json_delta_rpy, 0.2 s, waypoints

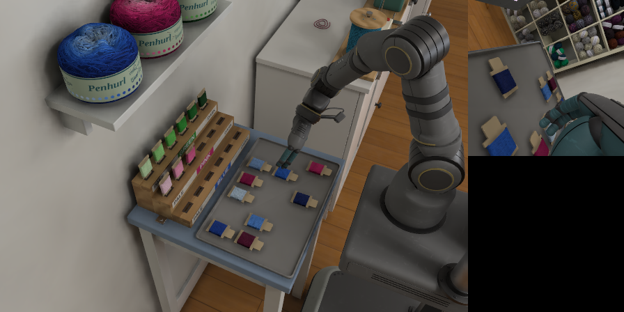R 383 -31 75, 33 4 -94, -3 100 3, 43, tips 13 12 104, 18 67 105, 4 67 105. Base. Camera 184 726 922, 28 -61 -74, -91 -42 0

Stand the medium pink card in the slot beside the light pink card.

{"arm": {"position": {"x": -40.4, "y": -29.2, "z": -13.5}, "rotation": {"roll": -0.1, "pitch": 12.3, "yaw": -1.0}, "thumb": {"thumb_x": -0.2, "thumb_y": 0.6, "thumb_z": 0.0}, "index": {"index_x": 0.0, "index_y": -0.6, "index_z": 0.0}, "middle": {"middle_x": 0.0, "middle_y": 0.1, "middle_z": 0.0}}, "base": {"forward": 0.0, "left": -0.1, "turn_left": 0.0}}
